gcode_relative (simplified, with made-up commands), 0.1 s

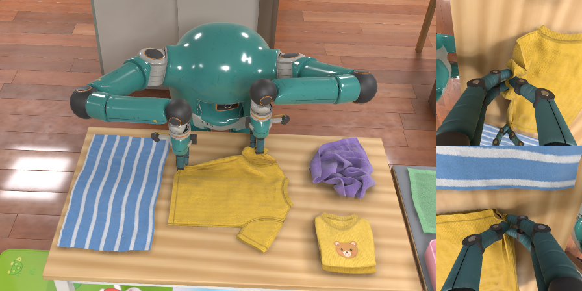R 454 -106 821, -19 0 -98, -98 0 19, 0, tips 0 -8 145, 12 3 147, -12 2 146. L 432 118 871, -13 1 -99, 98 11 -13, 0, tips 0 7 145, 12 -4 146, -12 -6 147. Base. Camera 1634 23 1993, -73 -1 -68, -4 100 2

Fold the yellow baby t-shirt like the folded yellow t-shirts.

T1 G91 G1 X2.2 Y0.1 Z1.1 A0.0 B1.2 C0.0 S0.0
T2 G91 G1 X7.5 Y-0.1 Z2.0 A-0.6 B1.3 C-2.5 S0.0
